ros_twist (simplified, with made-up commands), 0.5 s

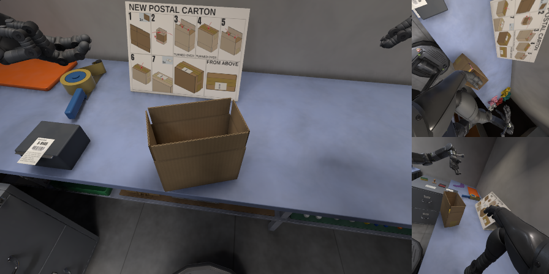R 383 -404 1113, 0 42 -91, 61 72 33, 96, tips 14 -27 114, 21 121 114, 4 121 116, -13 122 112, -28 116 93. L 449 149 1189, 10 -99 5, -19 3 98, 70, tips 15 -5 124, 24 -89 125, 7 -90 125, -10 -40 66, -22 -39 59. Base. Head -6 44. Camera 130 -12 1296, 63 -7 -77, -10 -99 1

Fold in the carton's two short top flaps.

right_twist: {linear: {x: -0.001, y: 0.000, z: 0.000}, angular: {x: 0.00, y: 0.00, z: 0.00}}
right_gripper: {position: 0.096}
right_thumb: {thumb_x: 0.000, thumb_y: 0.000, thumb_z: 0.000}
right_index: {index_x: 0.000, index_y: 0.000, index_z: 0.000}
right_middle: {middle_x: 0.000, middle_y: 0.000, middle_z: 0.000}
right_ring: {ring_x: 0.000, ring_y: 0.000, ring_z: 0.000}
right_little: {little_x: 0.000, little_y: 0.000, little_z: 0.000}
left_twist: {linear: {x: -0.001, y: 0.000, z: 0.000}, angular: {x: 0.00, y: 0.00, z: 0.00}}
left_gripper: {position: 0.069}
left_thumb: {thumb_x: 0.000, thumb_y: 0.000, thumb_z: 0.000}
left_index: {index_x: 0.000, index_y: 0.000, index_z: 0.000}
left_middle: {middle_x: 0.000, middle_y: 0.000, middle_z: 0.000}
left_ring: {ring_x: 0.000, ring_y: 0.000, ring_z: 0.000}
left_little: {little_x: 0.000, little_y: 0.000, little_z: 0.000}
cmd_vel: {linear: {x: -0.056, y: -0.119}, angular: {z: 0.192}}
head: {pan: 0.00, tilt: 0.00}
